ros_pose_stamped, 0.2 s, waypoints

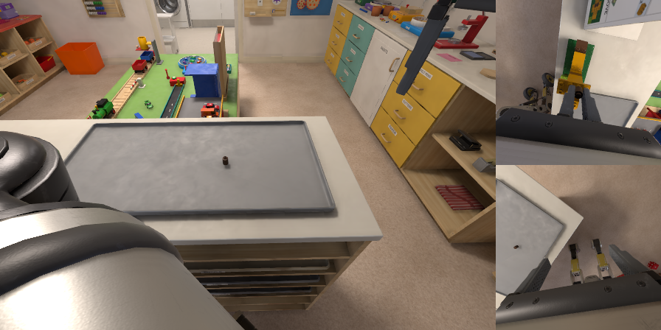R 404 8 317, 0 0 -100, 0 -100 0, 110. L -66 684 208, 0 0 -100, 77 64 0, 14. Base. Head 40 46. Camera 102 52 429, 53 45 -72, 64 -76 0
right_pose: {position: {x: 0.4035, y: 0.0081, z: 0.3169}, orientation: {x: 1.000, y: 0.000, z: 0.000, w: 0.000}}
right_gripper: {position: 0.1100}
left_pose: {position: {x: -0.0665, y: 0.6843, z: 0.2083}, orientation: {x: 0.423, y: 0.906, z: 0.000, w: 0.000}}
left_gripper: {position: 0.0143}
base: {forward: 0.0000, left: 0.0000, turn_left: 0.000}
head: {pan: 0.701, tilt: 0.800}

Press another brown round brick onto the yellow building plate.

right_pose: {position: {x: 0.4035, y: 0.0082, z: 0.3169}, orientation: {x: 1.000, y: 0.000, z: 0.000, w: 0.000}}
left_pose: {position: {x: -0.0677, y: 0.6859, z: 0.2103}, orientation: {x: 0.427, y: 0.904, z: 0.000, w: 0.000}}
left_gripper: {position: 0.0000}
base: {forward: 0.0000, left: 0.0001, turn_left: 0.000}
head: {pan: 0.698, tilt: 0.800}
